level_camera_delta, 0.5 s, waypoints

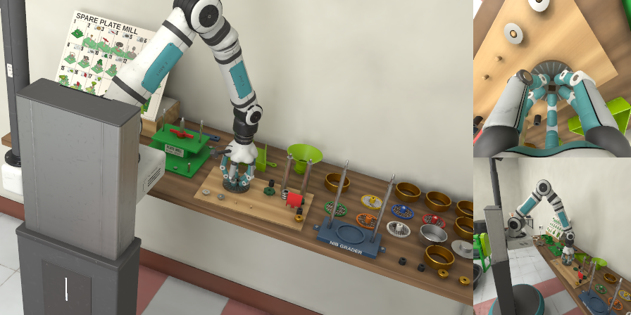R 144 1087 1589, 0 100 0, 43 0 90, 24, tips 0 -20 146, 19 -6 146, 11 16 146, -12 16 146, -19 -6 146. Base. Camera 1119, 7 53 84, 99 -13 0

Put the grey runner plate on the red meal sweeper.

R478450519500490500485t500516491i478507486m487481487r514482487l520507487
